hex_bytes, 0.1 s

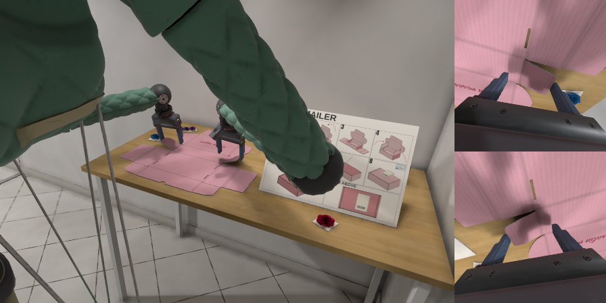R 28 521 1049, 7 97 22, -88 -4 47, 86. L -226 521 1170, 13 97 19, -92 4 40, 87. Base. Camera 562, 1 44 90, 100 -3 0

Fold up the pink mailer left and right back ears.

7F38677D58098907DF3AF7F57987D37F888A8283A3800800800
